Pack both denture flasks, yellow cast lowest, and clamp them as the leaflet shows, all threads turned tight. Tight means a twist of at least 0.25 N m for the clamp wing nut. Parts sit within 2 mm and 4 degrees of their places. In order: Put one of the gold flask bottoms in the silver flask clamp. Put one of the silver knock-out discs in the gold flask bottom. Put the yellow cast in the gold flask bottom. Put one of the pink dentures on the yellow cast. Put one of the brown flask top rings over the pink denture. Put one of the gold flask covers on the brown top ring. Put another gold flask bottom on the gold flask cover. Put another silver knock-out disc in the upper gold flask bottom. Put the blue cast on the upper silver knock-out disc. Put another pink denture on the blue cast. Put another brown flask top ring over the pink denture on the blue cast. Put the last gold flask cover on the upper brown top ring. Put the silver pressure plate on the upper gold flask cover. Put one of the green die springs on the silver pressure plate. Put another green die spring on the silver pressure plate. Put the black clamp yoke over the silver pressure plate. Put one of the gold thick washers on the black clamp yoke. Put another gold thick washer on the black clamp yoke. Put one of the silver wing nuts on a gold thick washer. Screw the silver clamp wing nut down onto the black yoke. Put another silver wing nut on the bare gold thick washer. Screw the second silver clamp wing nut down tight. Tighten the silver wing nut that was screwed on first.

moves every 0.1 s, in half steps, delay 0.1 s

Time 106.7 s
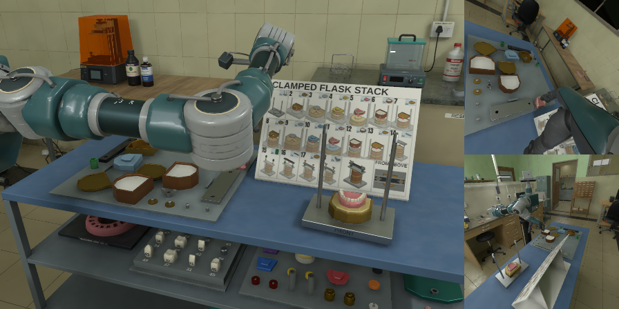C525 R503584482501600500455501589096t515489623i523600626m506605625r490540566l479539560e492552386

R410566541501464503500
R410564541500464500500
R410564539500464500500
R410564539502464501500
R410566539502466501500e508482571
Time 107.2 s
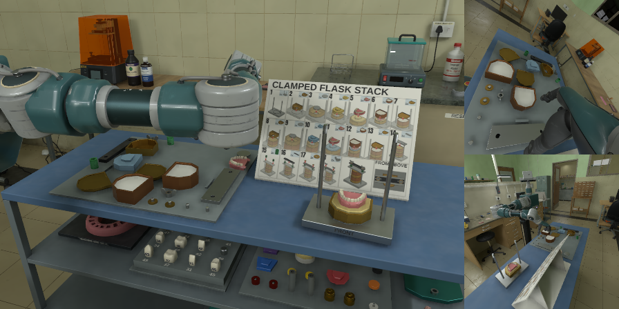C525 R481601492500600499429501570096t515489623i523600626m506605625r490540566l479539560e495548396

R409564541502466501500e509482579
R413562538502466501500e505486582
R433560528502474501500
R459552516502484501500
R482532505
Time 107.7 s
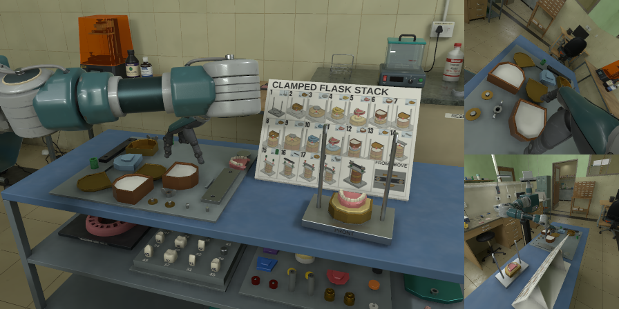C525 R462617502500600500413500549096t515489623i523600626m506605625r490540566l479539560e497545415

hold
hold
hold
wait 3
R501500498
hold
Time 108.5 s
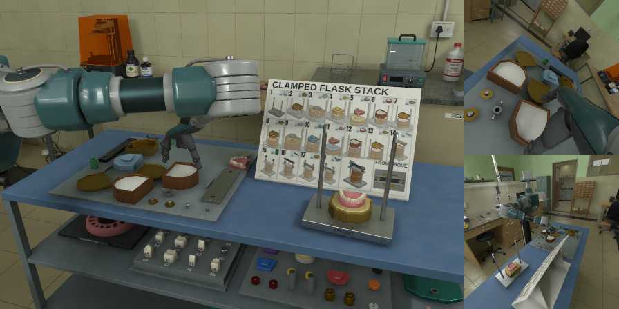C525 R460619502499600501412499548096t515489623i523600626m506605625r490540566l479539560e497546418

hold
hold
R496512498
R496524498
R497532496
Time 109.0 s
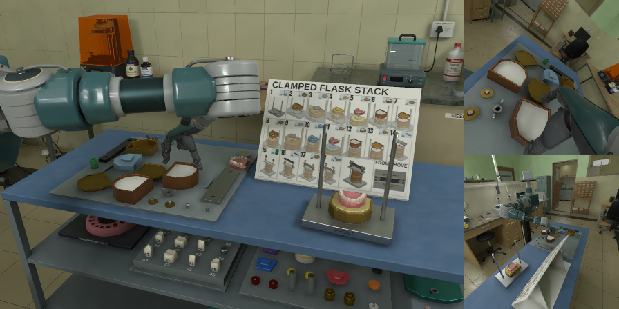C525 R461621502499600501412499548096t515489623i523600626m506605625r490540566l479539560e497546418

R498530499503500499500
R496530498
R496526498
R496518498
Ri501505499
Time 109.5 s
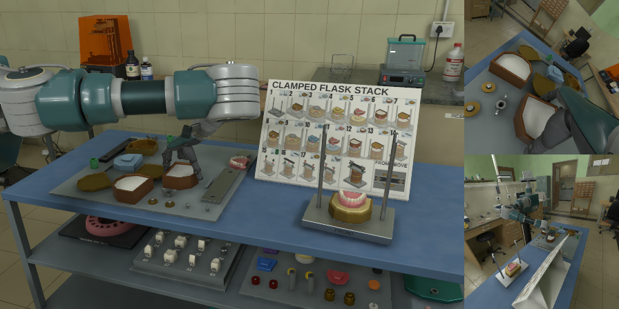C525 R461628502499600502412499548096t515489623i523601626m506605625r490540566l479539560e497548419

hold
Ri501504498
Ri500501500
Rt500508501i500492501m500495500
Rt500507501i500490501
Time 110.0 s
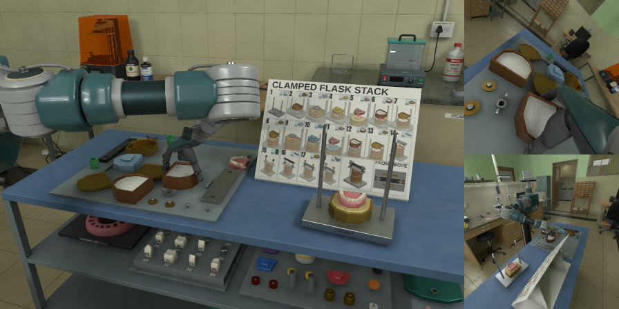C525 R461629502499600502412499548096t515489623i524606624m506605625r490540566l479539560e497548420

Rt500504501i500492501m500495500
Rt500499500i500495500m500495500
Ri500494500m500495500
Ri500495500m500495500
Rt500509502i500498501m500497500
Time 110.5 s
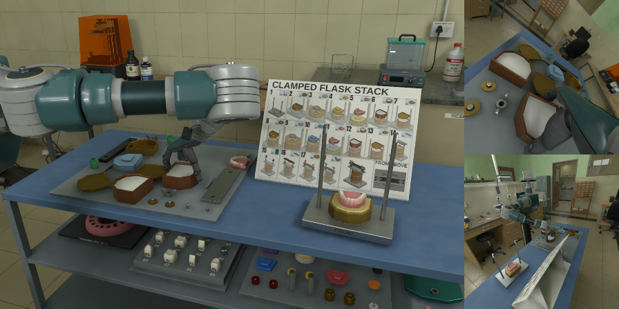C525 R461629502499600502412499548089t515492624i524594625m506598625r490540566l479539560e497548420

R499498497t500525503i499492501m500492500r500500498l500501498
Rt501539501i499485501m500485499r500500497l501500497
Rt501539500i498481500m500481499
Rt501537499i498479500m500480499r500500497l501501497
Rr500500497l501501497
hold
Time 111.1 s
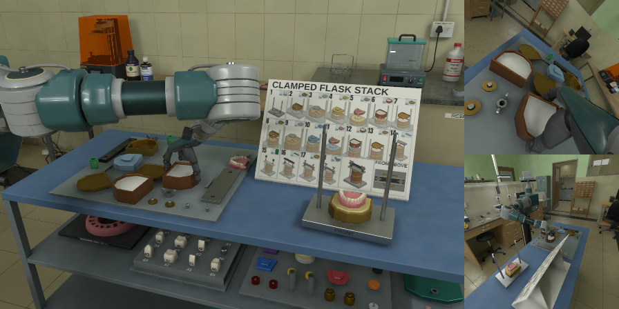C525 R461629502499600502412499548083t515498625i524594626m506598625r490540563l479539556e497548420

Rr500500497l500500498
hold
Ri499480500r500501497l500500498
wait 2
R498474499m499480499r499501499l500501499
R498446499498500499500e500482487
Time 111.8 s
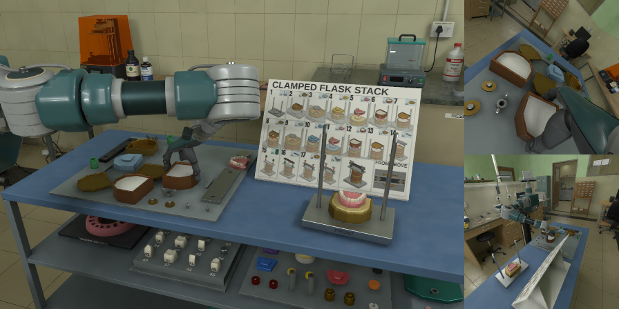C525 R461629502499600502412499548083t515498625i524594626m507598625r491541557l479540552e497548420

R506412496498504499500e500478476
R519396489498510499500r500501499l500501499e500480458
R547400476498522499500e499490433
R568414464500532500500
R583426456499538502500
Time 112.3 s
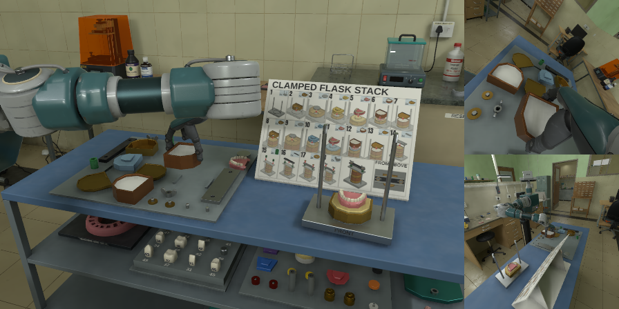C525 R465610500500600500416500554083t515498625i524594625m506598625r490542556l478542551e497545411

R585428456500540500500
R584428458498540499500
R584428458498540499500
R584428458498540499500
R584428458500540500500
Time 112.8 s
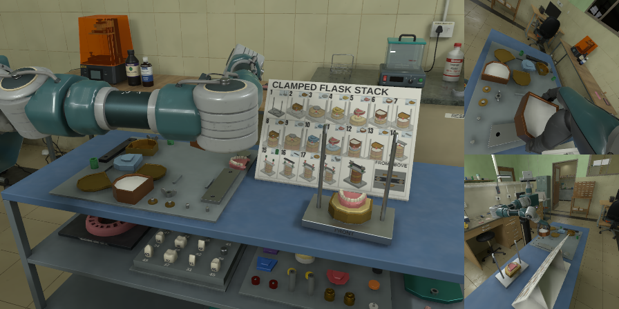C525 R487593489499600500439500579083t515498625i524594626m506598625r490542556l478542551e494549392

R584428458501540498500
R585428456501540498500
R583428456498540499500
R582428457498540499500
R584432458498540499500
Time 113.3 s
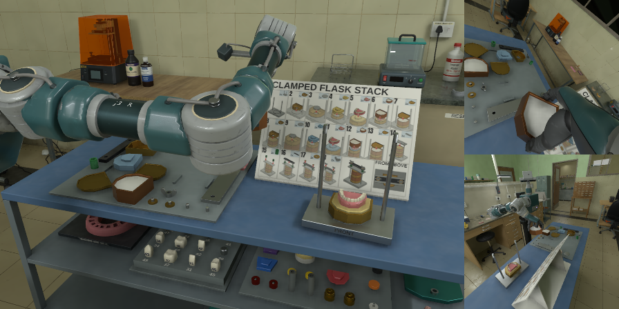C525 R509576478499600500470499595083t515498625i524594626m506598625r490542556l478542551e492552384

R586440459501540498500
R587454457501540498500e501500507
R585466456499540497500e501502507
R585478456498540499500e503500508
R584488458498542499500
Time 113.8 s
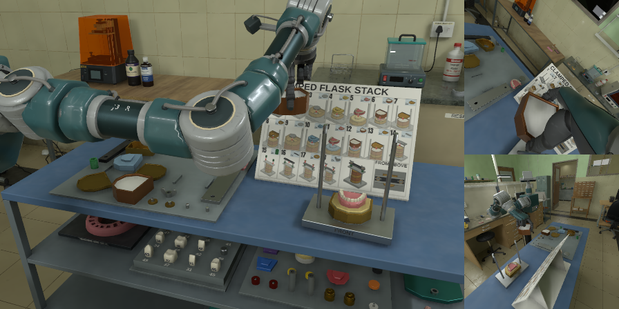C525 R532564467499600501505499600083t515498625i524594626m506598625r490542556l478542551e492553384

R586494459499542497500
R586494459499540497500
R585494456499540497500
R582500457499540497500
R573526464499534497500
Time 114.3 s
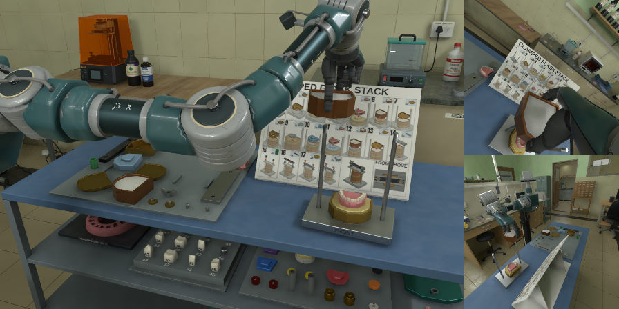C525 R554563456499600500539500592083t515498625i524594625m506598625r490542556l478542551e492551385

R558554472499528497500
R532580484499516497500
R510594494
R498600499502500496500e489522477
R496602500e490520480
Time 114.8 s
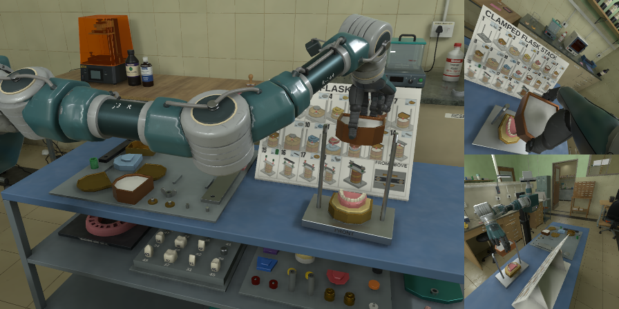C525 R567578450499600500557501582083t515498625i524594625m506598625r490542556l478542551e491553383

R496602500t501535499i498479500e494518488
R496600498
R496586498
R496566498
R494536499
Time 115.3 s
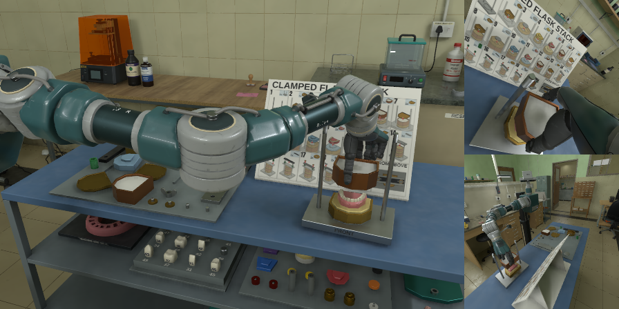C525 R567604450500600501557500582083t515498625i523594626m506597626r490542556l478542551e489557379

R494510499
hold
R496494498
hold
hold
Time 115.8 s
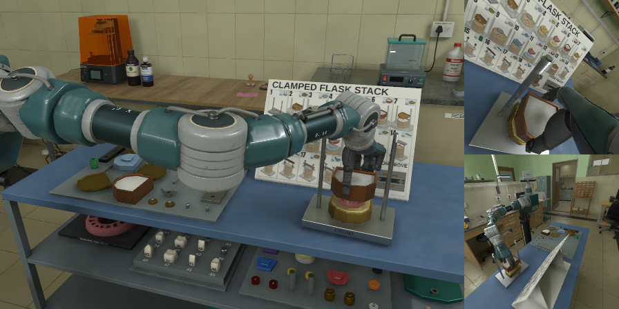C525 R567610450500600501557499582083t515498625i523594626m506597626r490542556l478542551e489557379

R494506499501500498500
R494520499
R493530497501502498500
R496526498
R496520498
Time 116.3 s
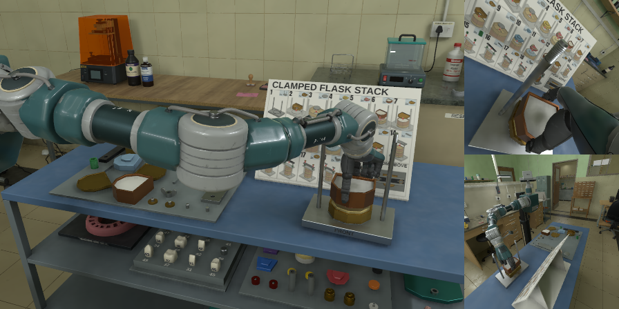C525 R567615450501600501557498582083t515498625i523594626m506597626r490542556l478542551e489557379

R496510498
R495506497
R494502499
R494500499
hold
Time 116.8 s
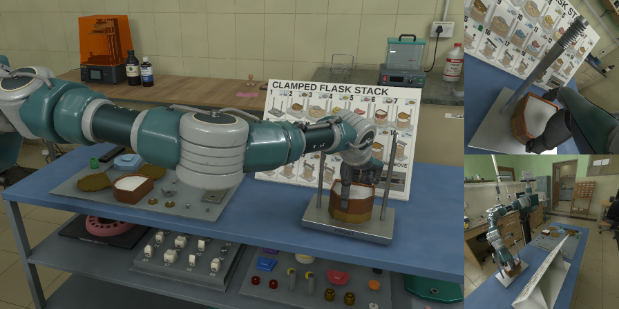C525 R567618450501600502557498582083t515498625i523594626m506597625r490542556l478542551e489556379

hold
R494502499t500518501i500490501m500490500
Rt501500500i501500500m500499500
Rt500499500i500501500m500501500
Rt500499500i500502500m500502500
R496500498t500499500i500502500m500502500
Rt501499500i500502500m500502500
Rt501494499i500508499m500506500r500500503l500499503
Rt501493498m501505500r500499504
Rt501493498r500497504l501498506
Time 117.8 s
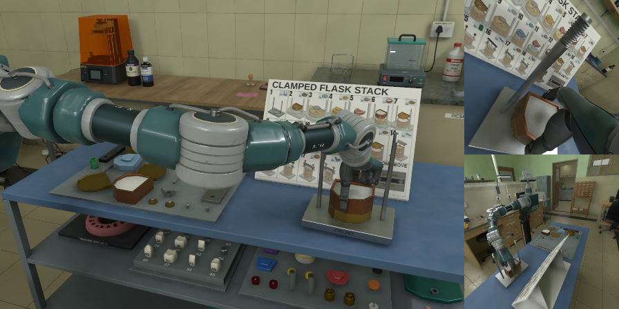C525 R566619450501600501557498582093t515492624i524599625m505602625r490542557l478542551e489556379

Rt500497499i500502500r500499505
Rt500501500l500500503
Rr500500504l500500502
Rt500502501r500500502l500500502
Rr500500502
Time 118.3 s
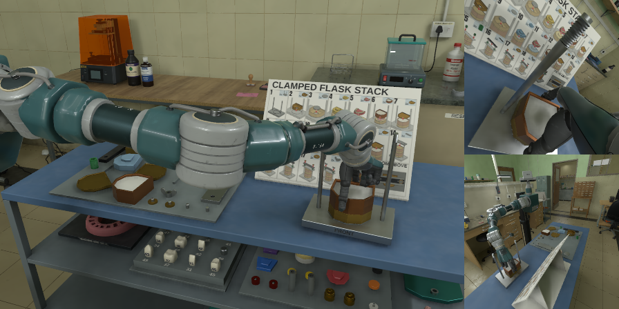C525 R566619450501600502557498582096t515488623i524605625m506605625r490541563l478540557e489556379

Rr500500502
Rl500499501
hold
hold
R496490500
R496476500
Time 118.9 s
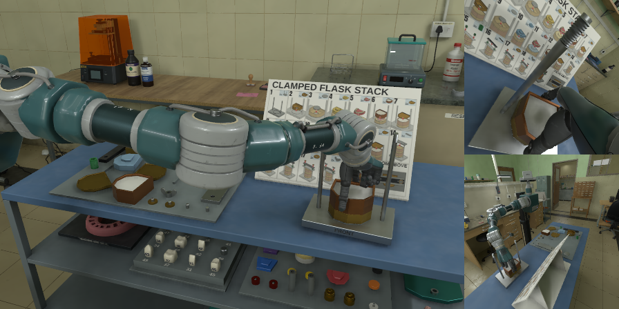C525 R566619450501600502557498582096t515488623i524605625m506605625r490540566l478539560e489556379

R496462500
R496454498497500501500
R496460498
R496476500
hold
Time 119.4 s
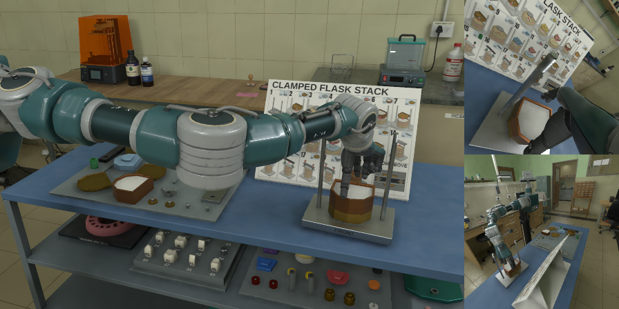C525 R566610450501600500557499582096t515489623i524605625m506605625r490540566l478539560e489556379

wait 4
R494498499
hold
hold
hold
R496466498
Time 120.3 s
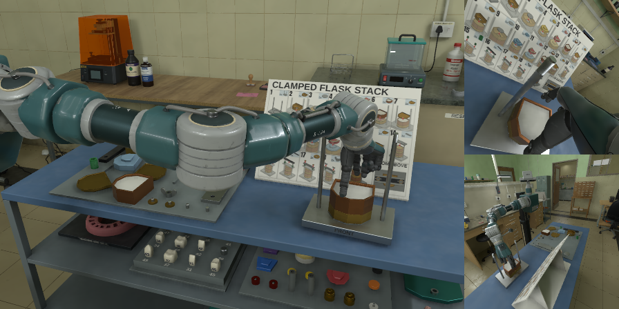C525 R566610450501600500557499582096t515489623i524605625m506605625r490540566l478539560e489556378

R496430500
R495396502e507500512
R496384500
R497378501
R495380502499500502500
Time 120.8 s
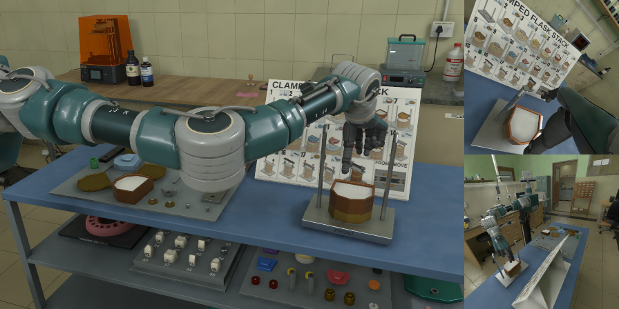C525 R566592450501600501557499582096t515489623i524605625m506605625r490540566l478539560e489556379

R480386510
R460398519499504502500
R429434533500508500500
R405470546498512499500
R393494553498512499500e492518485
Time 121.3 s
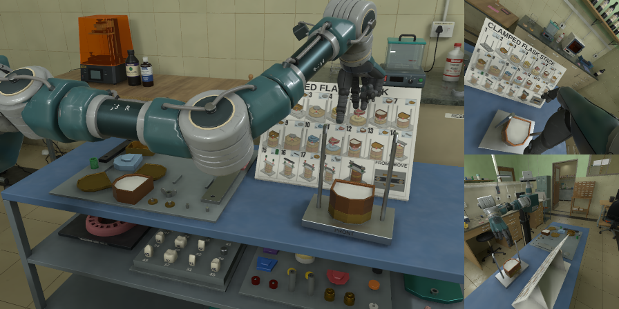C525 R559567454500600501560499580096t515489623i524605625m506605625r490540566l478539560e491553383

R390500554500512500500
R390502554502512501500
R389508551499514502500
R390514549499514502500
R390524545500512500500
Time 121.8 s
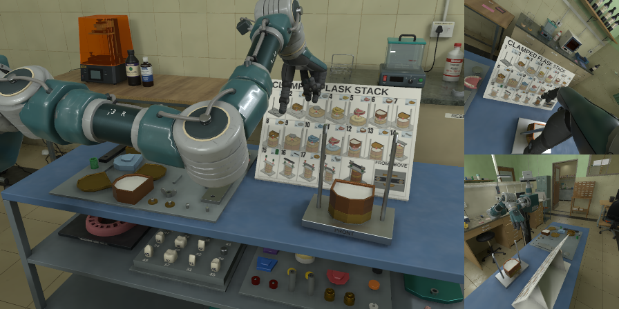C525 R532567467501600500568499573096t515489623i524605625m506605625r490540566l478539560e490555380

R391534539500512500500
R390540536500512500500
R391542534499512502500
R391542534499512502500
R392542535502512501500
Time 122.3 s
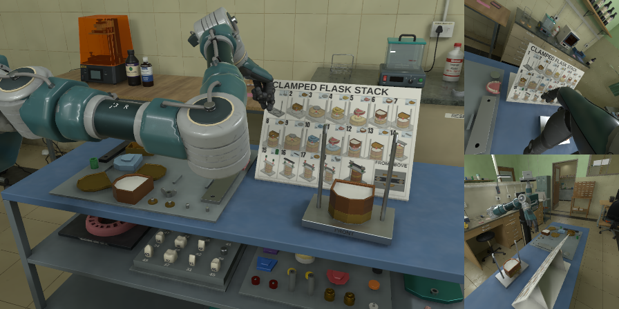C525 R505576478501600500576499565096t515489623i524605625m506605625r490540566l478539560e491552383

R392542537502512501500
R390542536500512500500
R391542534500512500500
R390542532500512500500e512460601
R391542530500514500500
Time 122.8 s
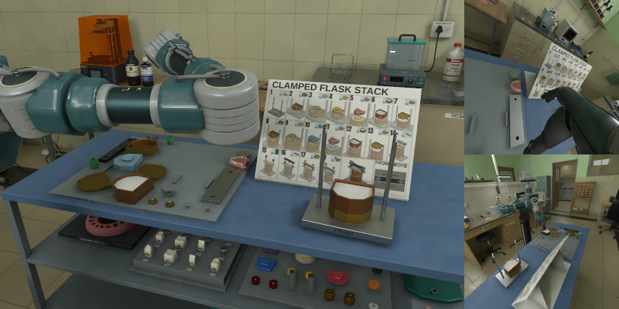C525 R478587487501600500582499557096t515489623i524605625m506605625r490540566l478539560e496546399

R389540524500514500500
R386544521500512500500
R386542516500512500500
R385542514500512500500e460488649
R384542511502512501500e442486650
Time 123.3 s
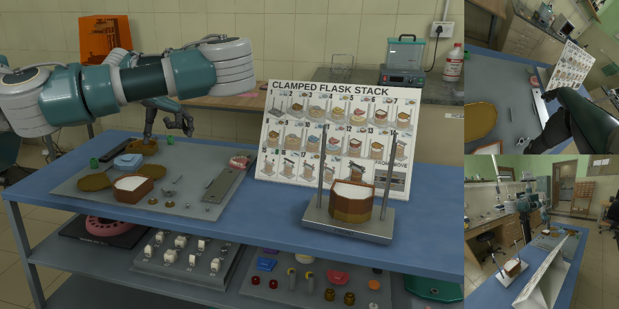C525 R451598493501600500588499548096t515489623i524605625m506605625r490540566l478539560e494538433

R384542511502512501500e423470647
R384540511500512500500e405476643
R384540511500512500500e392482633
R385542509499512502500e385498616
R387542510502512501500e378500602
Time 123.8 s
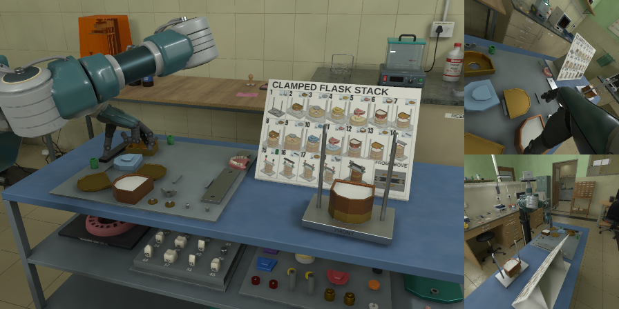C525 R423608496501600500592499538096t515489623i524605625m506605625r490540566l478539560e473533471

R389546509500512500500e379510586
R398552509500510500500e389528569
R429558506501506503500e427546542
R464558501e473558520
R490538497
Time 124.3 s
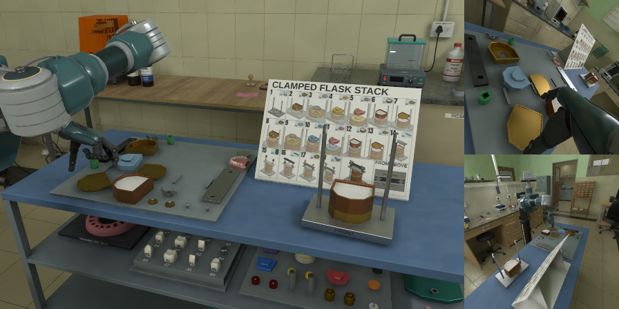C525 R398621499501600500596499530096t515489623i524605625m506605625r490540566l478539560e445538492

R498516499
hold
hold
hold
R498498499500502500500
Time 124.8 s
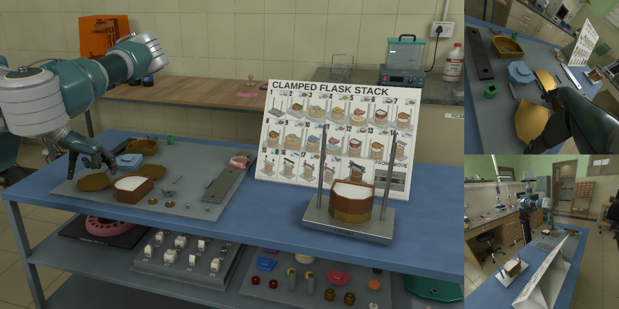C525 R397626499500600500596500529096t515489623i524605625m506605625r490540566l478539560e444544493

R499502497
R499514497
R497528496
R497536496501498498500
R499534497
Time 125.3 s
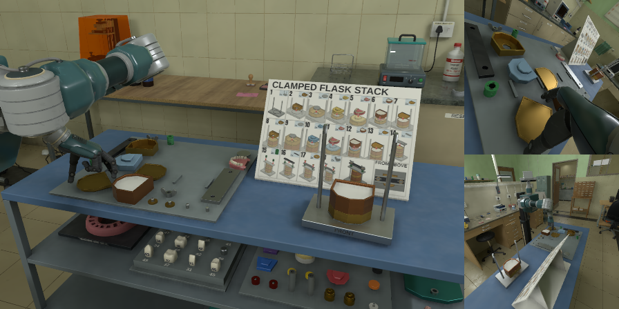C525 R397630499500600500596500529096t515489623i524605625m506605625r490540566l478539560e444546493

R498522499
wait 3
R499504497
hold
hold
R501504498t500504501i500495501m500494500
hold
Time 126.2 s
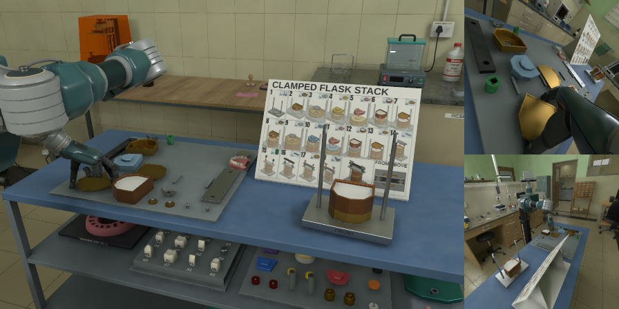C525 R397633499501600501596499529096t515489623i524605625m506605625r490540566l478539560e443549493

R499504497i500495500
Rt500507501i500496500m500493501
Rt500508501i500496500m500493501
Rt500508501i500495500
Rt500508501i500495500m500493501
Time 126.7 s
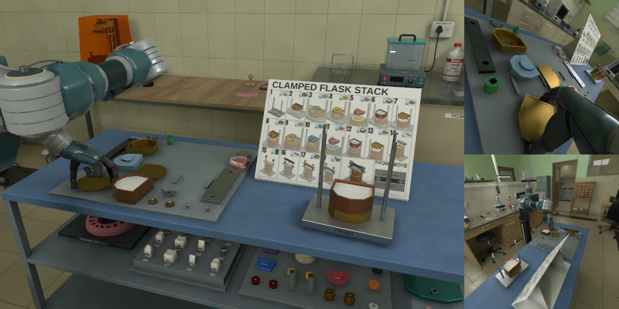C525 R397633499501600501596499529092t515492624i524597625m507602625r490540566l478539560e443549493

Rt500508501i500496500
Rt500508501i501500500m500494501
Rt500503501i500501500
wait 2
Rm500494500
Rt500508501i500497500m500496500
Rt500523502i499490501m500489501r500500497l501501498
Rt501537500i499483501m499484500
Rt502541499i499481501m499481500r500500497l501501497
Rt502540498i499480500m499481499r500500497l501500497
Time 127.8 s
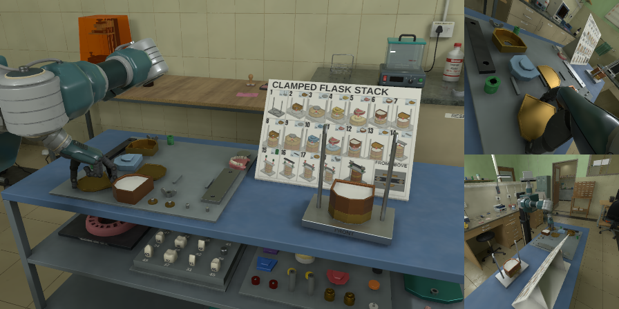C525 R397633499500600501596499529084t515496624i524593626m507597625r490540564l479539558e443548493

Rm500481499r500500497
Rr500500497l500500498
Rr500500497l500500498
hold
Rr500501497l500501498
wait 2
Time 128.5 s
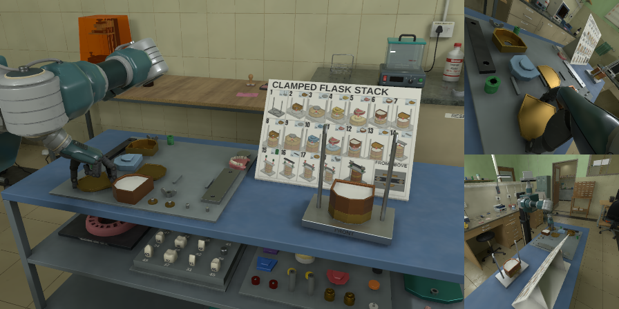C525 R397633499500600501596500529083t515497625i524592626m507596625r491541558l479540553e443548493

R499504497r499501498l500501498
hold
R499502497
R499500497r500502499
hold
R499498497
R499494497
R498492499
R498486499
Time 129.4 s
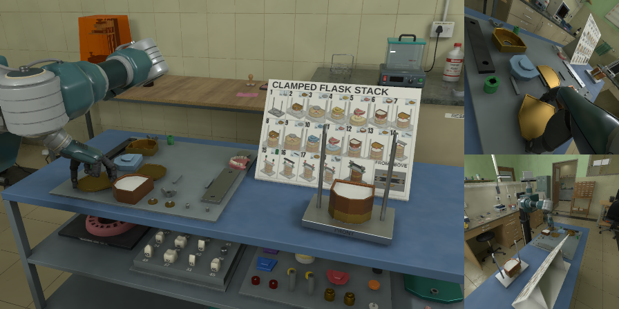C525 R397633498500600500596500529082t515497625i524593626m507596625r490543556l478542551e444548493

R496478498
R496458498
R501436498
R523418498500498500500
R551414495498496499500e558418461
